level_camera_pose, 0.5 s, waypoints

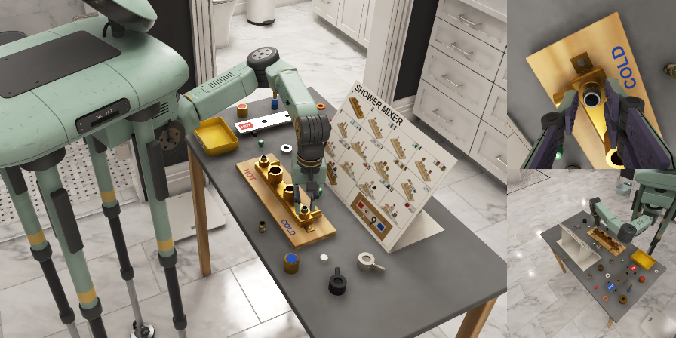R 138 938 976, 0 100 0, -100 0 -1, 28. Base. Camera 1022, 0 64 77, 100 0 0
R534734494500600500400500499028 B500500500

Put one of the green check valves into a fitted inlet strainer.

R530725509500600500401500483032
